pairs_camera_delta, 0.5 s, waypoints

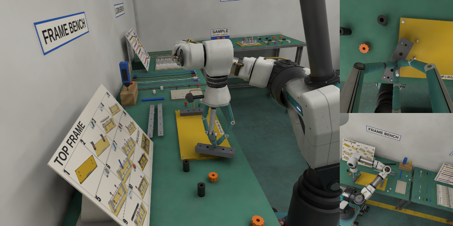R 150 97 763, 7 88 46, 41 -45 80, 4, tips 0 -8 198, 8 4 199, -7 4 199. Base. Camera 510, -7 -89 -46

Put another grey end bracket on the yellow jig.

position x=-20 y=-14 z=+34 rotation rx=-1.2 ry=-14.6 rz=-7.8 grip=-4 thumb thumb_x=+0 thumb_y=+4 thumb_z=-2 index index_x=-10 index_y=-3 index_z=-3 middle middle_x=+11 middle_y=-3 middle_z=-4 | base forward=+0 left=+0 turn_left=+0.0
